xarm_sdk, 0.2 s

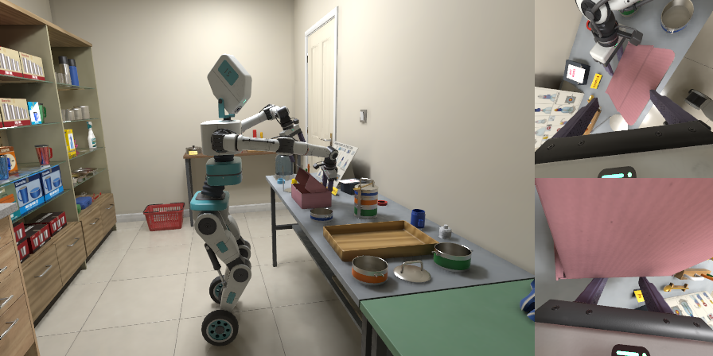R 618 -40 63, 2 42 -91, -13 90 42, 71. L 467 -11 270, 36 3 -93, -70 -65 -30, 119. Base. Camera 179 -1843 558, 5 97 -22, 100 -6 -3
right.set_servo_cartesian([618.5, -40.1, 63.4, 155.3, 4.3, -173.7])
right.set_gripper_position(469)
left.set_servo_cartesian([467.1, -11.4, 269.9, -162.3, -12.4, -51.4])
left.set_gripper_position(792)
base.move(0.0, 0.0, 0.0)

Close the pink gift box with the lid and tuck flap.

right.set_servo_cartesian([616.9, -38.6, 62.4, 155.2, 4.0, -173.6])
left.set_servo_cartesian([461.3, -11.4, 243.6, -158.9, -14.2, -51.7])
left.set_gripper_position(787)
base.move(0.1, 0.0, 0.0)
